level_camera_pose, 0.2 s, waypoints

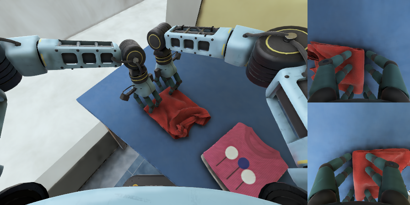R 66 451 379, 20 97 -16, 70 -25 -66, 31, tips 19 -24 131, 19 23 131, -19 24 131, -19 -24 131. L -18 451 290, 20 97 -16, -70 26 66, 32, tips 19 24 131, 19 -24 131, -19 -24 131, -19 24 131. Base. Head 0 56. Camera 478, 0 83 56, 100 0 0
R517613345520597484570475434031t500500500i500500500m500500500r500500500 L495613323520597484430526566032t500500500i500500500m500500500r500500500 B500500500 E500500

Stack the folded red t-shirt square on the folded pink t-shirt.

R516614345520597484570474433032t500500501 L496614323521597484430526566032t500501500m500499500r500501500
